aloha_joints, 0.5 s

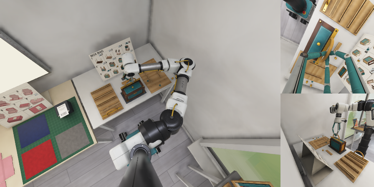R joints 77 55 -79 128 80 -93 71, 490 -198 213, 7 2 -100, 100 1 7, 0, tips 0 -5 199, 4 2 200, -5 2 199. Torso joints 442. Base. Camera 29 -37 1135, 31 -18 -93, -50 -87 0
[1.341, 0.968, -1.371, 2.230, 1.404, -1.622, 1.233, 0.00, 0.000, -0.005, 0.199, 0.004, 0.002, 0.200, -0.005, 0.002, 0.199, 0.442, 0.000, 0.000, 0.000]

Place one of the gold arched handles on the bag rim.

[1.329, 0.964, -1.378, 2.225, 1.388, -1.613, 1.231, 0.05, 0.000, 0.006, 0.194, -0.012, -0.007, 0.193, 0.010, -0.006, 0.192, 0.442, 0.000, 0.000, 0.000]
